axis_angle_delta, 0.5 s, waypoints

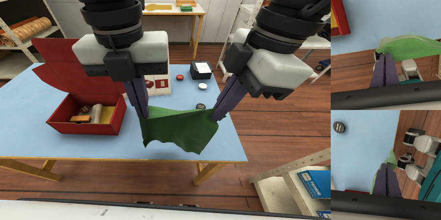R 336 -115 255, 0 12 -99, -100 -3 0, 2. L 330 68 261, 0 -5 -100, 3 -100 5, 3. Base. Head 3 50. Camera 146 4 492, 64 3 -77, 5 -100 0

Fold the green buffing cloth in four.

right position: 0.1 -0.1 0.0; rotation: 0.63 0.10 -0.77 0.2; gripper: 0.0
left position: 0.0 0.2 0.0; rotation: 0.96 0.19 0.20 0.5; gripper: 0.0
base: 0.0 0.0 0.0
head: 0.1 0.0
